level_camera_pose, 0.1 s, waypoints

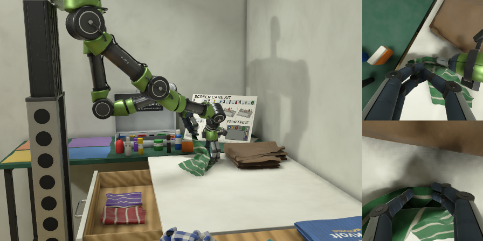R 140 505 1853, 4 100 -4, 37 -5 -93, 35, tips 0 -27 146, 12 26 147, -12 25 146. L 59 391 1939, 36 93 8, 52 -13 -85, 0, tips 0 4 144, 12 -6 147, -12 3 144. Base. Camera 1326, 0 17 99, 100 2 0
R535626713504600496537495407035t500500500i500500500m500500500 L515598735536593508552487415000t500500500i500500500m500500500 B500500500

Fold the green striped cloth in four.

R535627713504600496537495407035 L515598735536593508552487415001t500471480i500527485m500519488 B499500500
